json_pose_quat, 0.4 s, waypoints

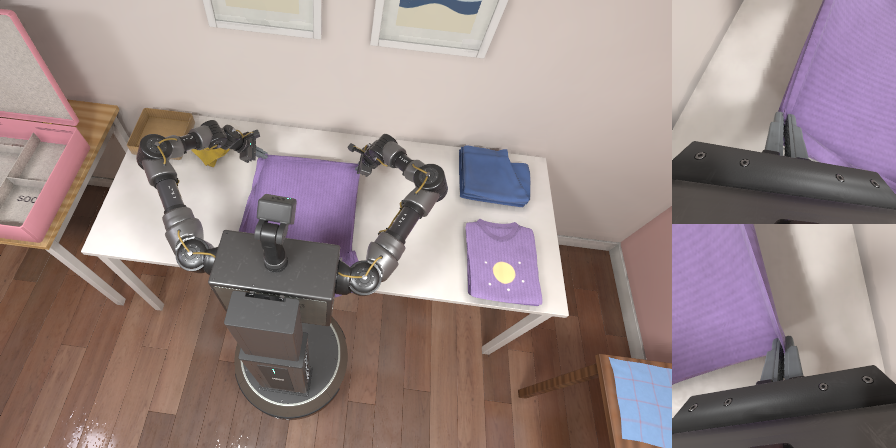R 655 -201 904, 30 30 -91, 95 -9 29, 4. L 656 200 902, 29 -55 -78, -96 -17 -24, 4. Base. Camera -423 -193 2344, 48 3 -88, 13 -99 4
{"right": {"position": [0.655, -0.201, 0.904], "rotation": [0.004, -0.704, -0.676, -0.218], "gripper": 0.004}, "left": {"position": [0.656, 0.200, 0.902], "rotation": [0.113, 0.701, -0.632, 0.311], "gripper": 0.004}, "base": [0.000, 0.000, 0.000]}

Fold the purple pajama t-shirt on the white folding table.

{"right": {"position": [0.653, -0.202, 0.905], "rotation": [0.003, -0.704, -0.676, -0.219]}, "left": {"position": [0.655, 0.200, 0.904], "rotation": [0.113, 0.700, -0.632, 0.311], "gripper": 0.000}, "base": [0.061, 0.000, 0.000]}
